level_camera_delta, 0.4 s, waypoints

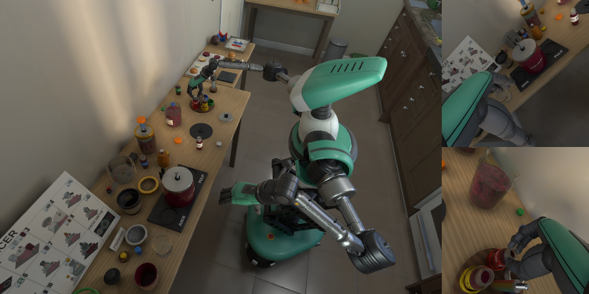R -102 905 1205, 0 100 0, -97 0 -23, 14, tips 15 33 124, 24 62 125, 6 61 125, -10 42 56, -22 42 51. L 107 716 391, 0 100 0, 89 0 -45, 96, tips 15 12 123, 21 -106 124, 4 -106 125, -13 -107 122, -28 -104 102. Base. Camera 996, 4 75 66, 100 -6 0

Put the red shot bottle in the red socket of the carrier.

R500500500500500500503t500499500i500503500m500502500r500500500l500500500 L500500500
